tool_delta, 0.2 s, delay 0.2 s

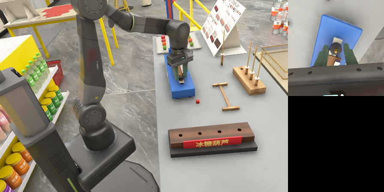R 91 569 874, 0 100 0, -90 0 -44, 35. Base. Camera 664, -9 60 79, 99 15 0

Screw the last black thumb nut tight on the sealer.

R500500499500500397500
